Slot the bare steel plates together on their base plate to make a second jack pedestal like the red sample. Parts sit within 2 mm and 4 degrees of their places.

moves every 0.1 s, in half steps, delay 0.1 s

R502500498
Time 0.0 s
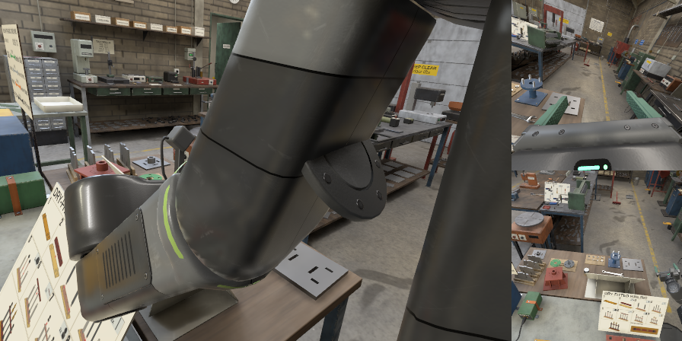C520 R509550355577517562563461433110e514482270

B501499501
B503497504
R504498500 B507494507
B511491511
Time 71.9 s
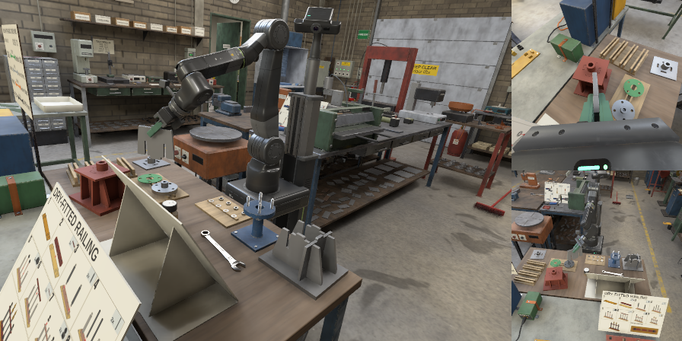C520 R418568497431571514520500598008e511479550

R599494434500476498500
R599494436500476500500
R601494436500474500500
R601494436500474500500
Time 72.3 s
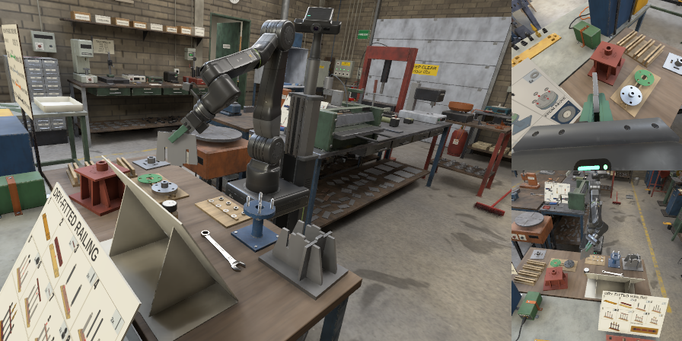C520 R440567483429571502502500600008e517478554

R601496436500474500500
R601496436500474498500
R603496438498474498500
R603496440498476500500
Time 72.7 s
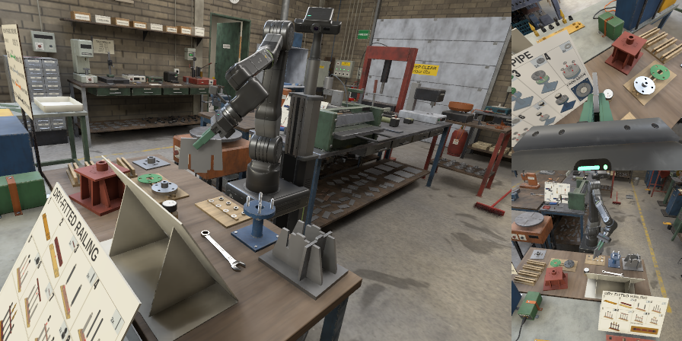C520 R461566470431571488483499599008e518478557

R603496440500474500500
R603496438500474500500
R605498440500474500500
R605500440500474500500
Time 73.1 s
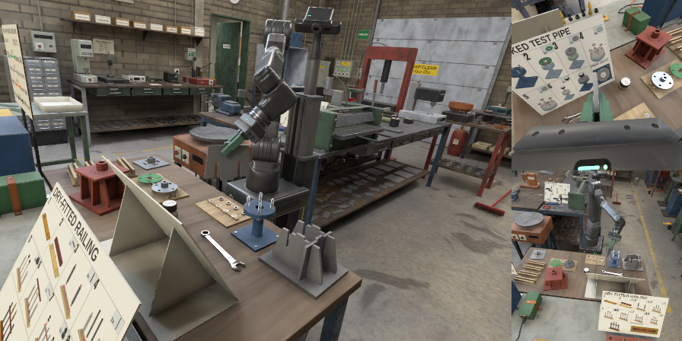C520 R483566457434571475465500594008e517478554

R605500442500474500500
R607502444500476498500
R607506444500476498500
R607510446500474500500
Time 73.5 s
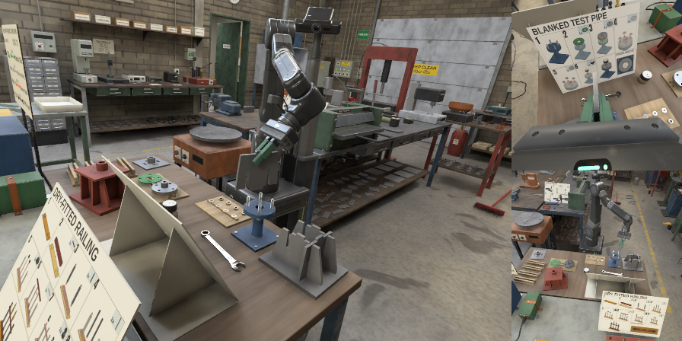C520 R506567445440571464449500586008e518479546

R605516446498474500500
R601528452498476500500
R589540458500480500500
R567546469500486500500
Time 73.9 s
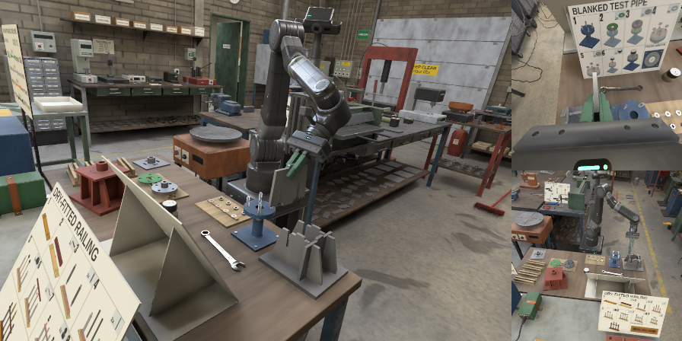C520 R528572434447571454434500575008e523480535

R540548481500490500500
R518538492
R506524498
R500510502
